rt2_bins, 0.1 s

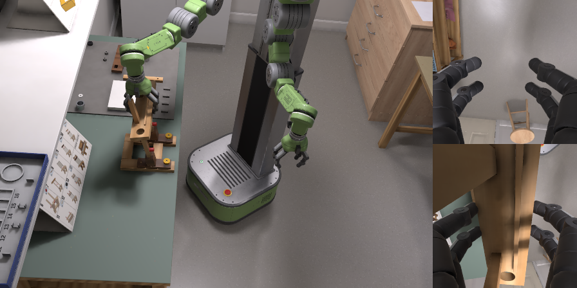R 608 52 278, -11 8 -99, -81 57 14, 64, tips 18 -40 146, 18 40 146, -18 40 147, -18 -40 146. L 241 504 202, 0 0 -100, -88 47 0, 59, tips 19 38 146, 18 -38 146, -18 -38 146, -18 38 146. Base. Camera 1225 1184 1579, -44 -49 -76, -81 57 10

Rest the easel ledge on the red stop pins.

0 127 129 123 128 128 128 156 128 128 128 128 128 128 128 128 128 128 128 128 128 128 128 128 128 128 134 128 128 128 128 128 128 128 128 128 128 128 128 128 128 128
